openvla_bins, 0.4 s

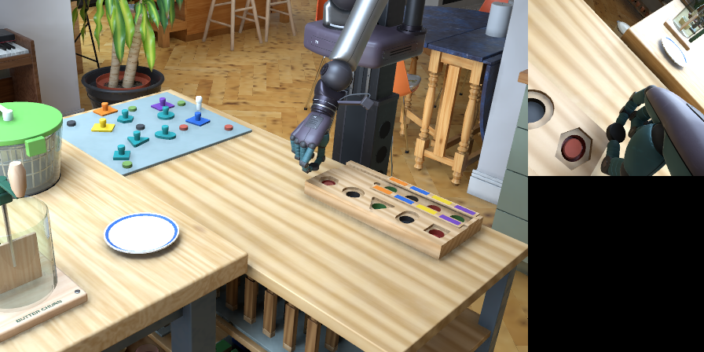R 117 -14 1532, -4 89 46, -56 36 -74, 11, tips 17 28 106, 18 64 107, 6 44 64, -10 42 58, -21 41 52. Base. Camera 751, 4 -89 -46

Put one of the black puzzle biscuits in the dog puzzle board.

180 151 109 128 107 118 18 128 128 128 128 128 128 128 128 128 128 128 128 128 128 128 128 128 128
